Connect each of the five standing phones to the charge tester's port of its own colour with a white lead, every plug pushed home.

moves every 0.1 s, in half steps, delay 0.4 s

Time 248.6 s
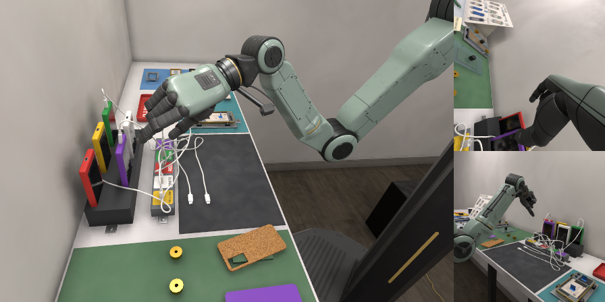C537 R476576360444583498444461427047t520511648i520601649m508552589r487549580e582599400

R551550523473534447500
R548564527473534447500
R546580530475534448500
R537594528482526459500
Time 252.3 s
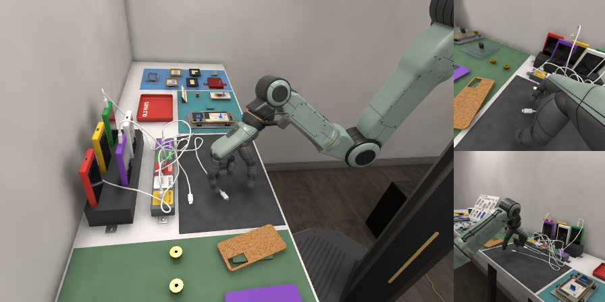C537 R510620373516594469402511481047t520511648i520601649m508552589r487549580e601608408

R490528500
R502530501
R502524501
R504516501
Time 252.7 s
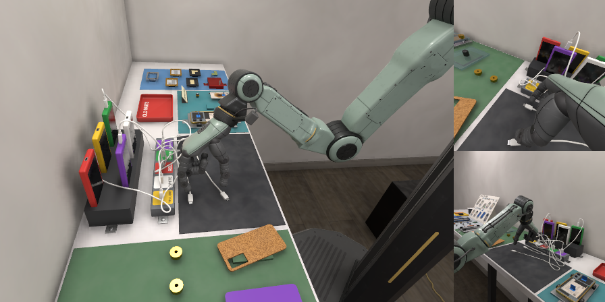C537 R493620371517593468402512483047t520511648i520601649m508552589r487549580e589603407

R510508500
R517502501
R522500505
R522500505
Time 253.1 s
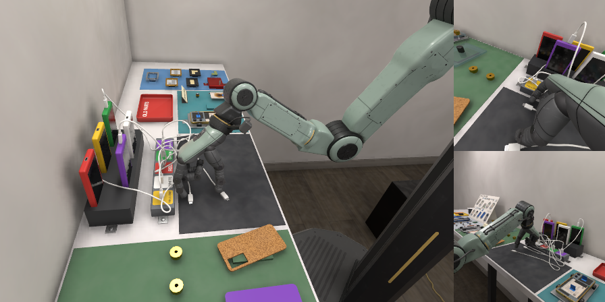C537 R492626371516593468402511483047t520511648i520601649m508552589r487549580e591604407

R520500504
R510494500
R498486499
R496470499500500500500
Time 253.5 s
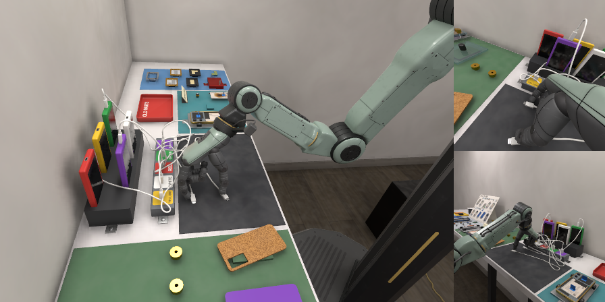C537 R496626372515594468402510483047t520511648i520601649m508552589r487549580e595606408

R497460500
R499472502
hold
hold
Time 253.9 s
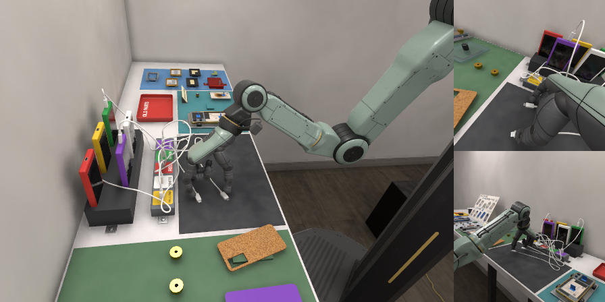C537 R498624372516593468402511483047t520511648i520601649m508552589r487549580e595606408

hold
R490500500499492502500t500503496i500496494
R478502498496482505500t500507489i501493488
R472514500494474508500t501510483i502491484
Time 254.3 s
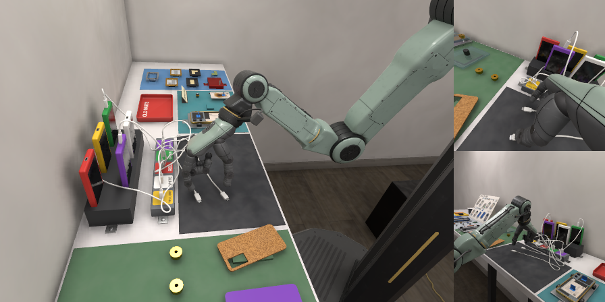C537 R498619372515594468402510484047t520511648i520601649m508552589r487549580e593605407

R470528499492470506500t502509485i502491488
R477530499493476505500t502509491i502491494
R486528501496486505500t501509497i501491498
R494518501t500509499i501491499
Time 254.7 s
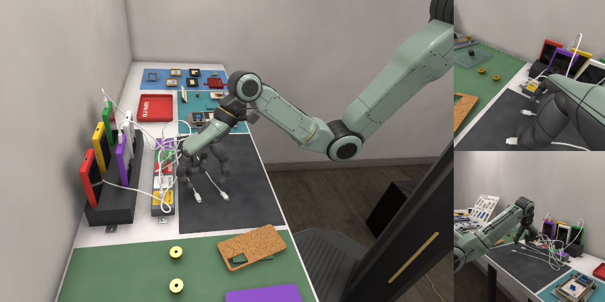C537 R493622371517593467405506468032t521521634i521591634m508552589r487549580e590604408

hold
Rt500504500i501495500
R500500500500500500500t500505500
Rt500498499i500497499m500500499
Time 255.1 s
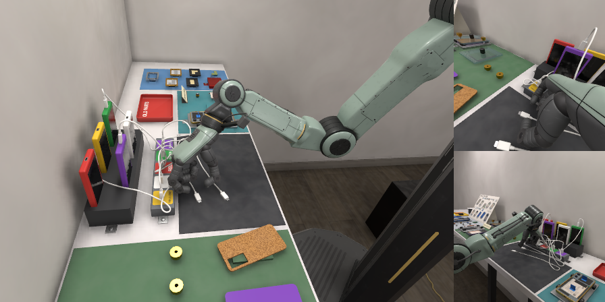C537 R490626371518593467409503459016t522531629i523580630m508552589r487549580e587602410

Rt500497500i500499500m499500500
Rt500500499
Rt500503500m500500501
Rt500504500
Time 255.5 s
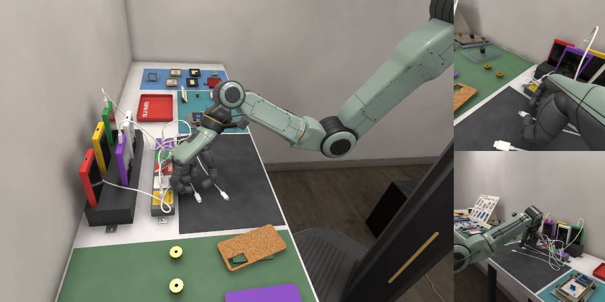C537 R490626371518593467409503459010t522535629i524576630m508552589r487549580e587602410

R500510500t501504499i501495498m500500499r500500499
R502522501499498502500t500500501i500499500m500501500r500499500
R502524501t500500499i500499500r500499500
R502520501t499500501i499502501m500500501r500500501
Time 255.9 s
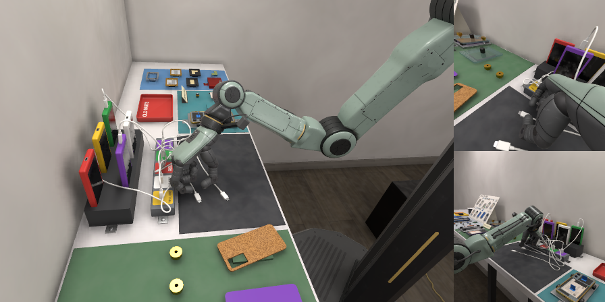C537 R490626371518593467409503459009t522535628i524576631m508552590r487549580e587602410

R502512501t500501500
R504504501
R504504501i500501500
R502508501
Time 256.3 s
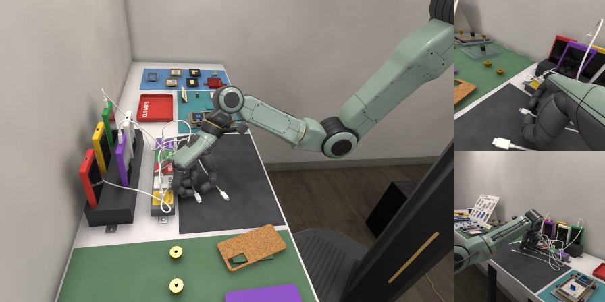C537 R490631372518593466409502459008t522537628i524574630m508553590r487548580e588603410

R500508500
R500506500
hold
R498504499501500498500
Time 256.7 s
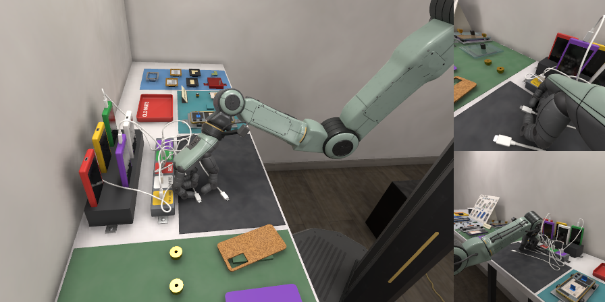C537 R491632372518593466409502459007t522537629i524575630m508552590r487548580e589604410

hold
hold
Rt500502500i500497500
Rt500504500i500495500
Rt500504500
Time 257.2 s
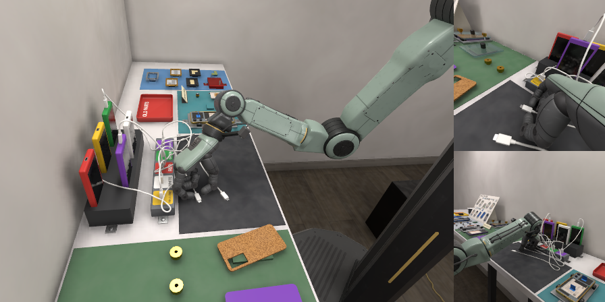C537 R491633372517593467409501459007t522537629i524575630m508552590r487548580e590604410

Ri501495500
Rt500502500i501495500
Rt500503500i501495500
Rt500500499i500499499
Rt500503498i500496498m500500498r500500498
Rt500506498i501494497m500499496r500500496
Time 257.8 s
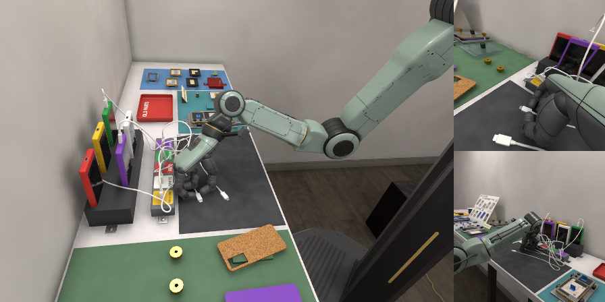C537 R491633372517593467409502459000t523541629i525569631m508552590r487548580e589604410

R502502501t500506498
Rm500500496r500500496
Rm500500496r500500497
Rm500500496r500500497
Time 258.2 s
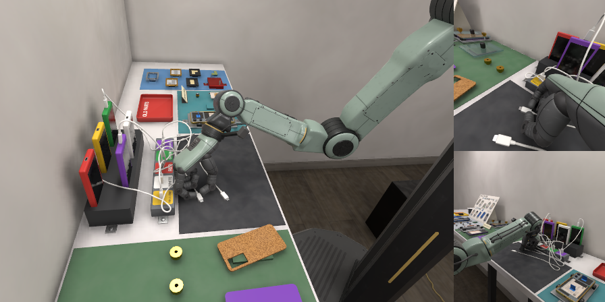C537 R491633372517593467409502459000t523541628i524568630m508552589r487548579e589604410

Rm500500496r500501497
hold
Rm500500496r500501497
hold
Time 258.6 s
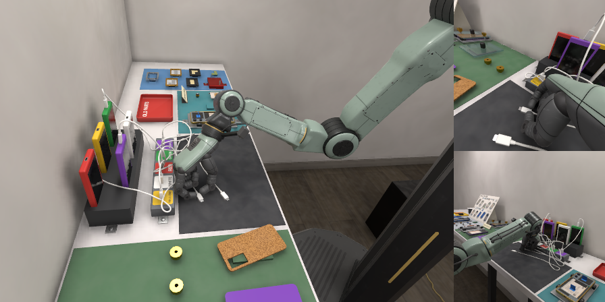C537 R491633372517593467409502459000t522542628i525568631m508552583r487548574e589604410

R500500500m500501497r500501497
R500496500
R500490500m500502498r500501498
R500484500t500503499i500496498m500501499r500501499
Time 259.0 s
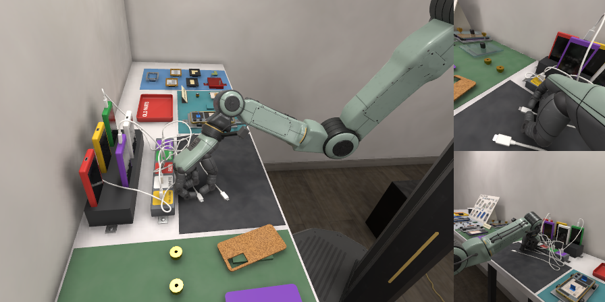C537 R491633372517593467409502459000t522542628i525568631m508552579r487550571e589604410

R500480500i500497498m500500501r500500501
R500478500t501502499m500499503r500500502
R500484500m500499503r500499503
R500492500m500500503
